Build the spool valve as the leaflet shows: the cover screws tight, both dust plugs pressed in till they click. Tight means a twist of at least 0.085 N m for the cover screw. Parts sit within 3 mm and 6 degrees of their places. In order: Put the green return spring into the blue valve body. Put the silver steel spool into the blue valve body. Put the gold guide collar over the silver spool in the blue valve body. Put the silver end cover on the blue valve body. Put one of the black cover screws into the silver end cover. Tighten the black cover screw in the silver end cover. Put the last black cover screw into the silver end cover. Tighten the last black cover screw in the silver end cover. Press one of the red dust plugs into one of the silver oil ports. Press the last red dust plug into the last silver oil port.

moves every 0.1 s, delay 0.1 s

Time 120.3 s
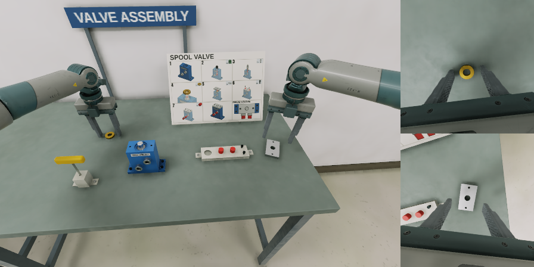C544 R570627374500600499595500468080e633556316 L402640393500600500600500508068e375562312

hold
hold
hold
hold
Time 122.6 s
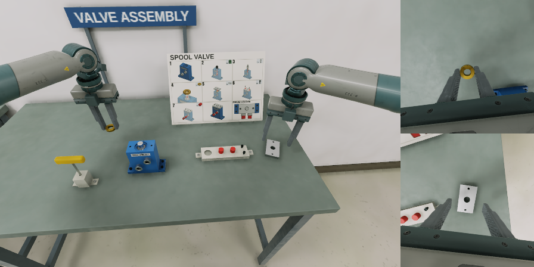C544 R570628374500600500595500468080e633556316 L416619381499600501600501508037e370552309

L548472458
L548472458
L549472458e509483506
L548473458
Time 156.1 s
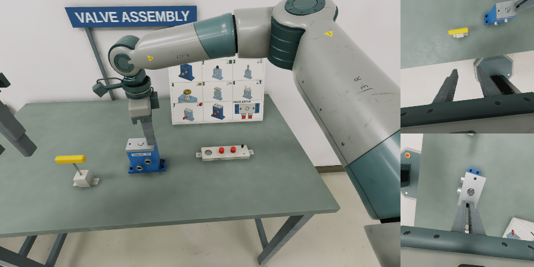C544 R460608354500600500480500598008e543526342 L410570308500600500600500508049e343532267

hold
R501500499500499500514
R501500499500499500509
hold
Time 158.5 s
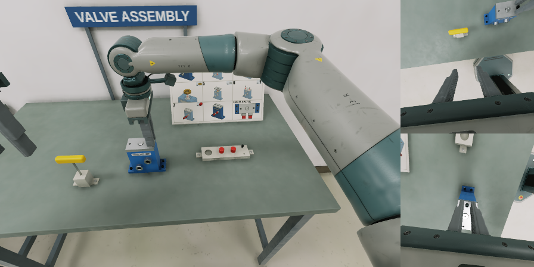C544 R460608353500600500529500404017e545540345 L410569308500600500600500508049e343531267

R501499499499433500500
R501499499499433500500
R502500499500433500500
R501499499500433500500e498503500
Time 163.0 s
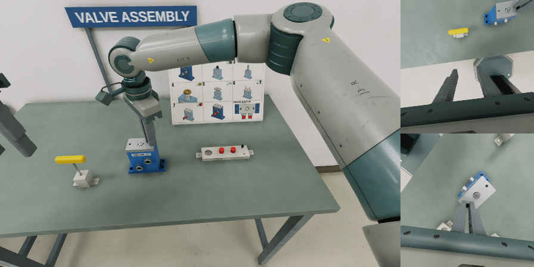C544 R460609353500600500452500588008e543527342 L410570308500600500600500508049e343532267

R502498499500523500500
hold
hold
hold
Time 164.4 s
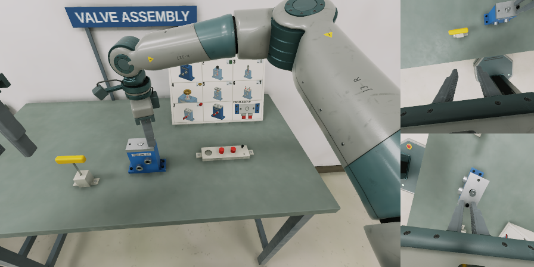C544 R460609353500600500450500587017e544527342 L410570308500600500600500508049e343532267

R502499499500434499500
R501499499500433500500
R501500499500433500500
R501499499500433500500
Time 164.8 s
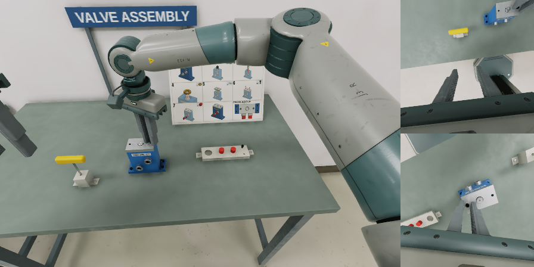C544 R460609353500600500403500525017e544532343 L410570308500600500600500508049e343532267

R502499499500434500500
R501499499500434500500
R501499500500434500500
R501499499500433500500
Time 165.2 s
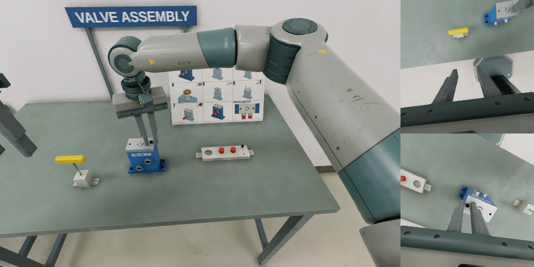C544 R460609353500600500415500448017e544536344 L410570308500600500600500508049e343532267

R501499499500433500500
R501499499500433500500
R501499499500433500500
R501499499500433500500
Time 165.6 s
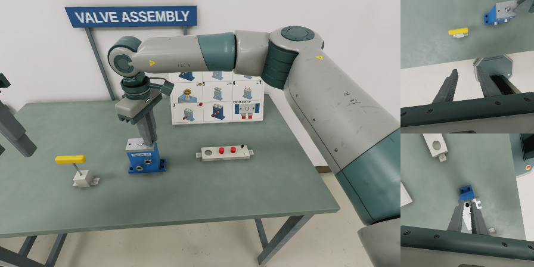C544 R460609353501600500479500402017e544539345 L410570308500600500600500508049e343532267

R501499499500433500500
R502499499500434500500
R502499499500434500500
R501499499500433500500
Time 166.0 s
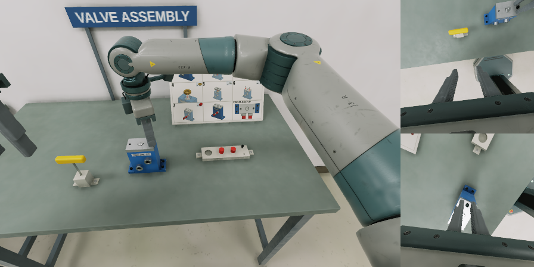C544 R460609353500600500556500417017e545541345 L410570308500600500600500508049e343532267

R501499499500433500500
R501499499500433500500
R501499499500434500500
R501499499500433500500
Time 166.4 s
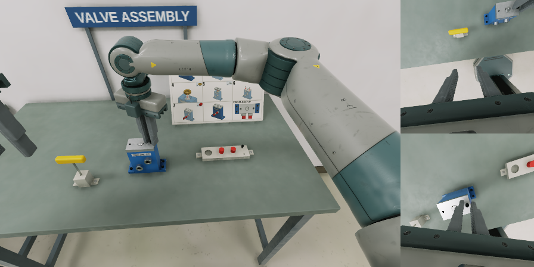C544 R460609353500600500599500483017e545544345 L410570308500600500600500508049e343532267

R501500499500433499500
R501499499500433499500
R501499499500446500500
R501499499500467500500
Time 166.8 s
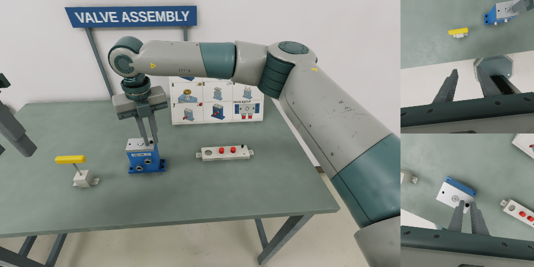C544 R460609353500600500582500557017e545545345 L410570308500600500600500508049e343532267

hold
hold
hold
hold
R501498499500500500483
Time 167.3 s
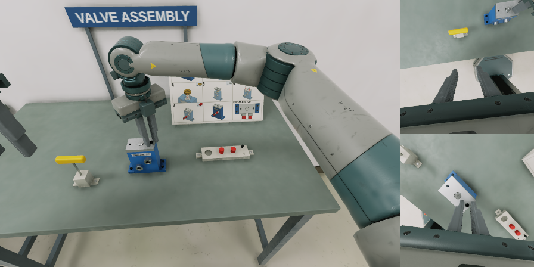C544 R460609353500600500575500566017e545546345 L410570308500600500600500508049e343532267

hold
hold
hold
R501499499500512500500e499496499
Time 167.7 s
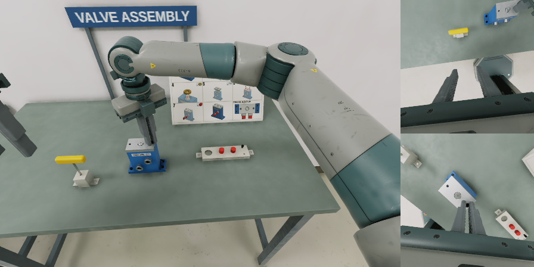C544 R460609353500600500575500567008e544546345 L410570308500600500600500508049e343532267

R501499499500533500500
R501499499500553500500
R501499499501563500500
R501499499501566501500
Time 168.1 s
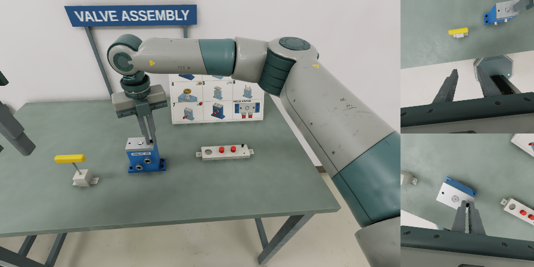C544 R460608353501600500598499521008e544543345 L410569308500600500600500508049e343531267

R501499499501567501500
R501499499500567501500
R501499499500567500500
R501499499500567500500
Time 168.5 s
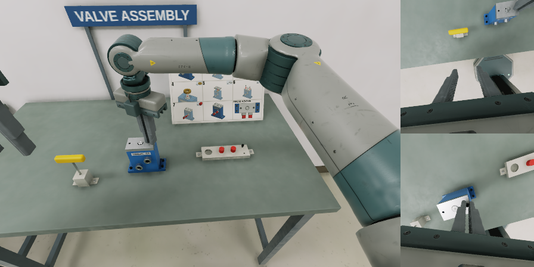C544 R460608353500600500583500444008e545541345 L410569308500600500600500508049e343531267

R501499499500567500500
R501499499500566500500
R501499499500566500500
R501499499501566500500
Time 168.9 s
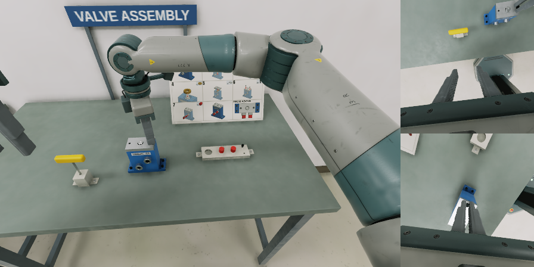C544 R460608353500600500518499402008e544539345 L410569308500600500600500508049e343531267

R501500499501567500500
R501500499501567500500
R501500499501567500500
R501500499500567500500
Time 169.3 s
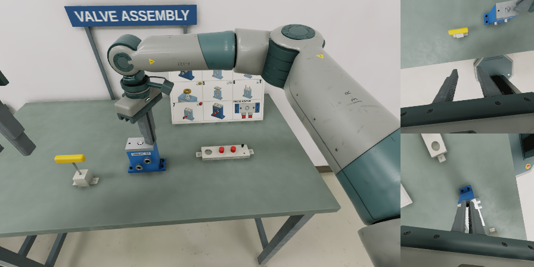C544 R460608353500600500441500419008e544537344 L410569308500600500600500508049e343531267

R501500499500567500500
R501500499500567500500
R501500499501566500500e498489498
R501500499501566500500
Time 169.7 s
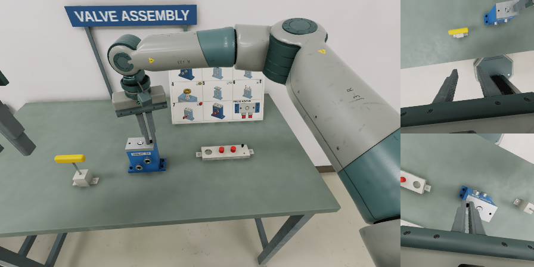C544 R460608353500600500401500487008e544534344 L410569308500600500600500508049e343531267

R501500499501566500500
R501500499500567500500
R501500499500567500500
R501500499500567500500
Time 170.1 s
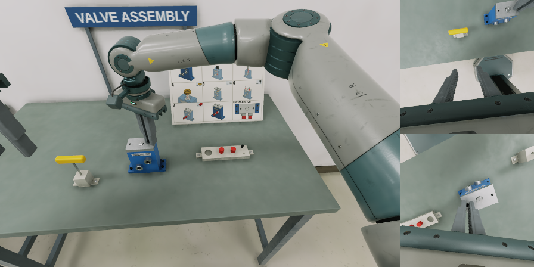C544 R460609354500600500422500562008e544530343 L410570308500600500600500508049e343532267

R501500499500567500500
R501500499500555500500
R501500499500533500500
hold
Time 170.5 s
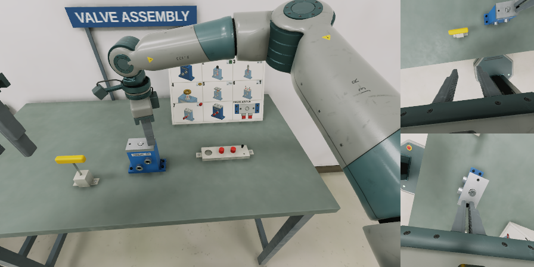C544 R460609354500600500477500597008e543527342 L410570308500600500600500508049e343532267

hold
hold
hold
R501500499500500500514
R501500499500500500509
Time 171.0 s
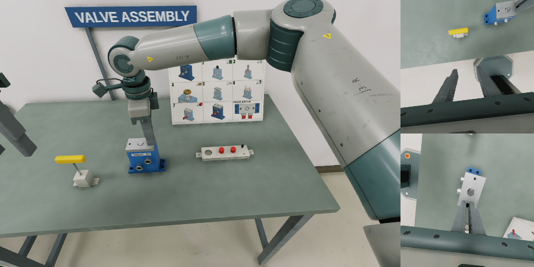C544 R460609353500600500480500598016e543527342 L410570308500600500600500508049e343532267

hold
hold
R502498499501487500500
R502498499500466500500
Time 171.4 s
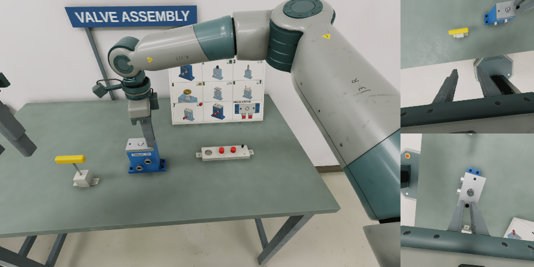C544 R460609353500600500477500597017e543527342 L410570308500600500600500508049e343532267

R502499499500447500500
R501499499500437500500
R501499499500434500500
R501499499500433500500
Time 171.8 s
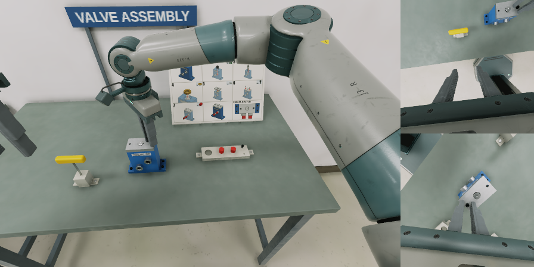C544 R460609353501600500421500561017e544531343 L410570308500600500600500508049e343532267

R501499499500433500500
R501499499500433500500
R501499499500433500500
R501499500500434500500
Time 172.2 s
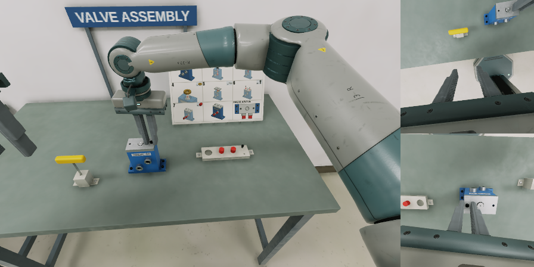C544 R460609353501600500401501484017e544535344 L410570308500600500600500508049e343532267

R501499499500434500500
R501500499500434500500
R501499499500433500500
R501499499499433500500e499507501
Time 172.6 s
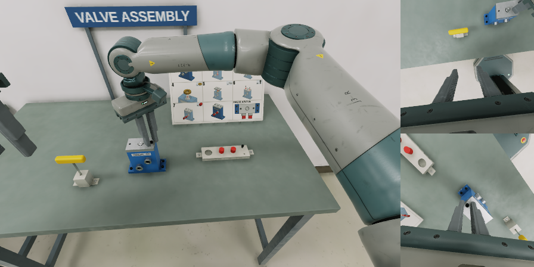C544 R460609353500600501442501418017e544538345 L410570308500600500600500508049e343532267

R501499499499433500500
R501499499500433500500
R501499499500433500500
R502499499500433500500
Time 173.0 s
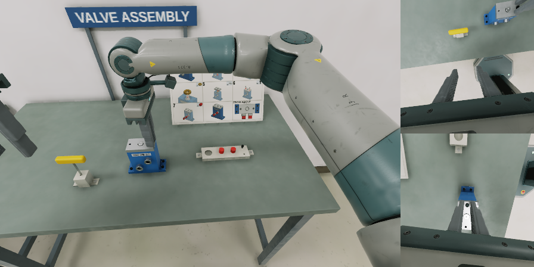C544 R460609353500600500520500402017e545540345 L410570308500600500600500508049e343532267

R502499499500434500500
R501499499500434500500
R501499499500434500500
R501499499500433500500
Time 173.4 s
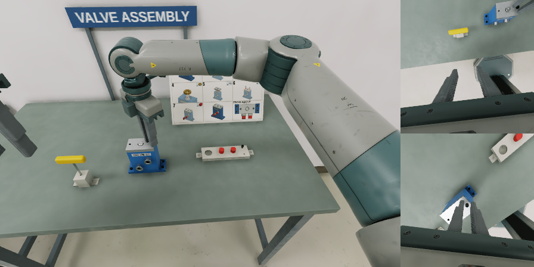C544 R460609353500600500584500446017e545543345 L410570308500600500600500508049e343532267

R501499499500433500500
R501499499500433500500
R501499499500433500500
R501500499500433500500
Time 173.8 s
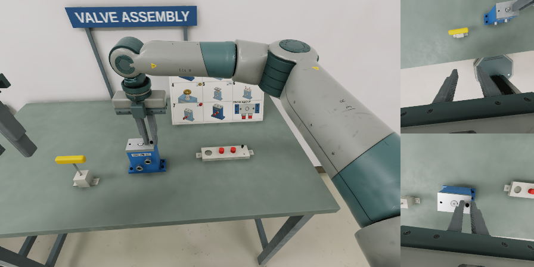C544 R460609353500600500597500523017e545545345 L410570308500600500600500508049e343532267

R501499499500445500500
R501499499500467500500
hold
hold
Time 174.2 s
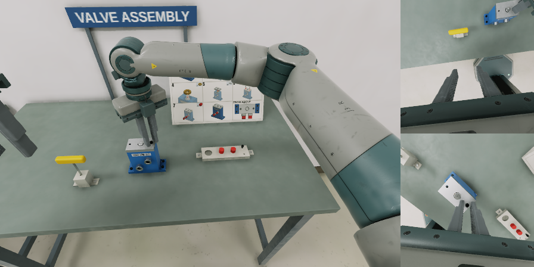C544 R460609353500600500575500567017e545546346 L410570308500600500600500508049e343532267

hold
hold
R501499499500500500483
hold
hold
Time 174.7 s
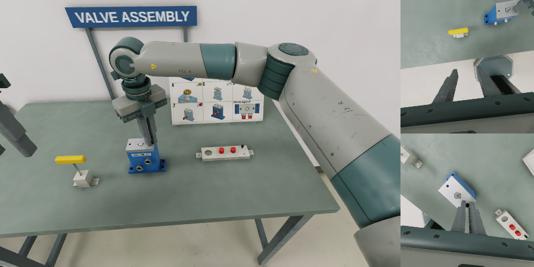C544 R460609353500600500575500567008e545546346 L410570308500600500600500508049e343532267

hold
R501499499501511500500
R501499499501531500500
R501499499500549500500
R501499499500559500500e499494499
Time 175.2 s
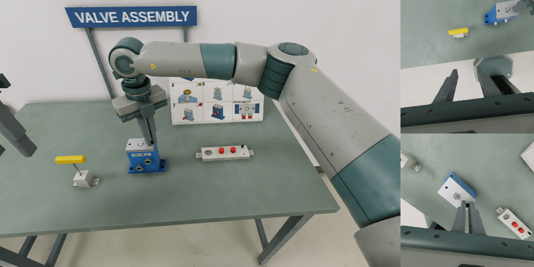C544 R460609353500600500587500550008e545545345 L410570308500600500600500508049e343532267

R501499499500561500500
R501499499500562500500
R501499499500562500500
R501499499500562500500
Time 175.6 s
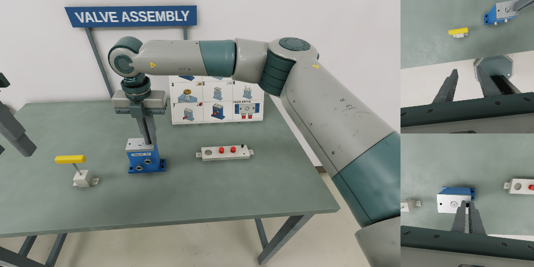C544 R460609353500600500598500479008e545543345 L410569308500600500600500508049e343532267

R501499499500562500500
R501499499501562500500
R501499499501562500500
R501499499501561500500
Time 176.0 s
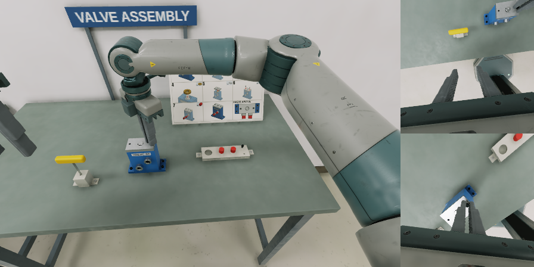C544 R460609353501600500557500418008e544541345 L410569308500600500600500508049e343532267

R501499499500561501500
R501499499500562501500
R501499499501562501500
R501499499501562500500
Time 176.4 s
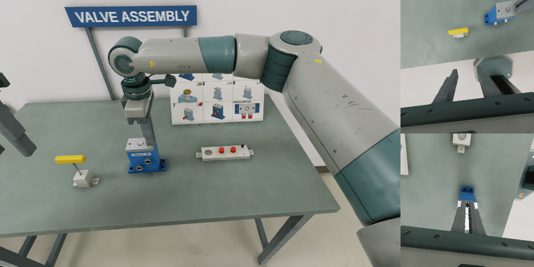C544 R460609353500600500486500401008e545539345 L410569308500600500600500508049e343532267

R501499499500562500500e498490498
R501498499500562500500
R501498499500551500500
R501498499500531500500
